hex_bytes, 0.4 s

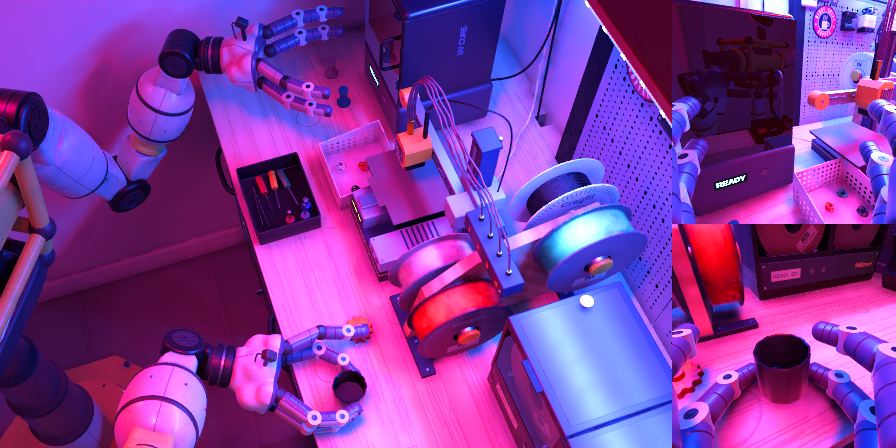R -16 1572 566, 96 26 -11, -11 0 -99, 138, tips 29 -117 235, 29 47 235, -29 41 235, -29 -45 236. L -55 1374 1251, 99 -3 -12, -12 0 -99, 202, tips 29 117 235, 29 -117 235, -29 -117 235, -29 117 235. Camera 1622, -2 86 52, 100 3 0

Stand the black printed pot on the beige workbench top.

8008008008008008005058008008008008008008008008008008008008008007FF800800800000800800800800800800800800800800800800
